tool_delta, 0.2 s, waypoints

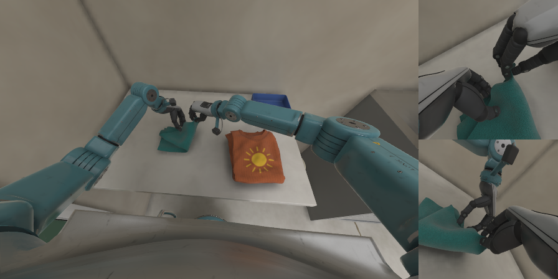R -62 470 426, -31 93 21, -76 -37 53, 0, tips 17 41 123, 22 56 125, 4 53 123. L -130 508 417, 29 88 -37, -16 -34 -93, 31, tips 15 -24 124, 21 -69 125, 4 -71 125. Base. Head 5 56. Camera 1401, 0 83 56, 100 0 0

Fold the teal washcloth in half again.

R500500500t502521490i499484493m500495497 L498506502500500500495t500496500i500502500m500502500 E500500
